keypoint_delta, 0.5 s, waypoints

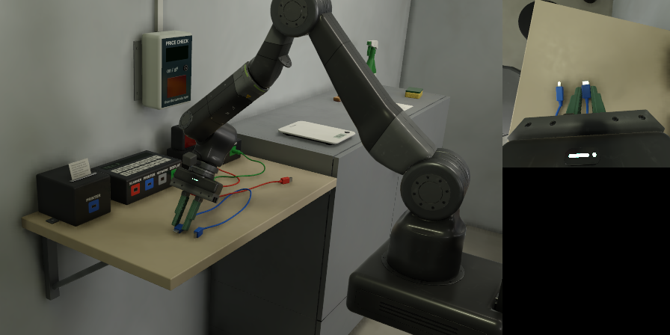R -132 597 1283, -32 87 -37, -91 -18 38, 16. Camera 616, 2 33 94, 100 -5 0

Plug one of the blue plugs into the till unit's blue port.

R480503508529498488536511485
